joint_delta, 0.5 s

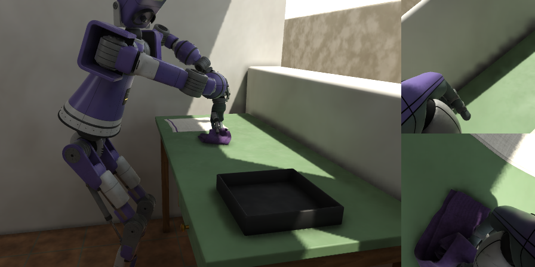R joints 93 -15 -90 61 65 -92 -28, 428 119 844, 17 -69 -70, -18 68 -71, 8, tips 18 38 124, 21 61 125, 4 61 124, -13 58 121. L joints 26 108 -30 113 57 -27 58, 440 464 941, 3 1 -100, -98 -21 -3, 23, tips 15 -20 124, 15 -73 125, 6 -43 74, -10 -41 66. Torso joints 439. Base. Camera 461 -1277 1230, -8 96 -27, 100 8 1

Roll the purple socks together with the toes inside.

R503487504490501497501518t496486500i501505500m500507501r500510500 L500500500500500501500500t500500500i500500500m500500500r500500500 B500500500
